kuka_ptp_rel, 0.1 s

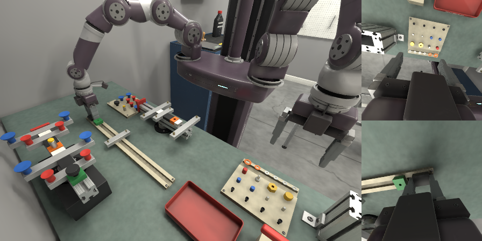R joints 25 58 19 66 0 37 -26, 501 -396 29, 0 0 -100, 1 -100 0, 39. L joints 35 6 23 114 0 36 -35, 320 370 219, 0 1 -100, 0 -100 -1, 94. Torso joints 739. Base. Camera 710 333 501, -60 -51 -61, -66 75 3

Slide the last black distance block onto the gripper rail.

R: PTP_REL {A1 -0.12, A2 -1.58, A3 0.19, A4 1.21, A5 0.00, A6 0.17, A7 0.12}
R: GRIP(28.8)
